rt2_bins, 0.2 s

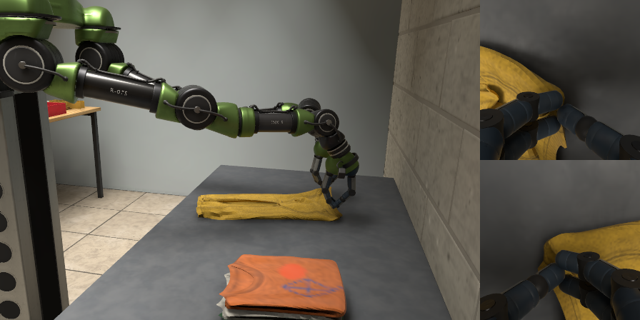R 826 -54 855, -6 7 -100, -99 13 7, 0, tips 0 -5 145, 12 5 146, -12 5 146. L 822 84 865, -2 -6 -100, 99 15 -3, 0, tips 0 6 143, 12 -7 145, -12 -6 145. Base. Camera 566 -1142 1268, -1 97 -26, 100 2 1

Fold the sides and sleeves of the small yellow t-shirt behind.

0 128 128 128 128 128 128 254 128 126 129 128 129 128 128 130 128 128 128 129 128 128 128 255 128 128 128 128 128 128 128 128 128 128 128 128
